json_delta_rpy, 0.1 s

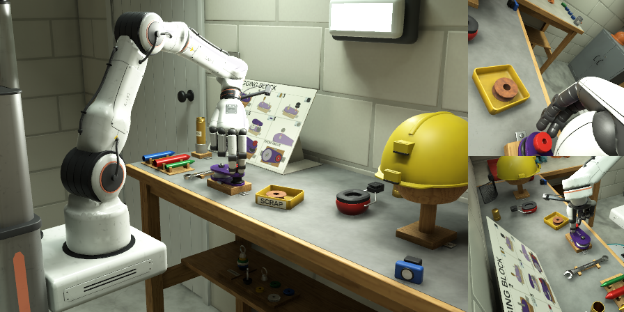R 535 30 81, 0 1 -100, -69 -72 -1, 39, tips 21 37 176, 33 97 178, 9 96 177, -14 57 94, -30 56 84. Base. Camera -511 -1127 533, 64 72 -26, 74 -67 -1

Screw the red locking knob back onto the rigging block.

{"arm": {"rotation": {"roll": -0.1, "pitch": 0.1, "yaw": 10.9}, "grip": 0.29}}
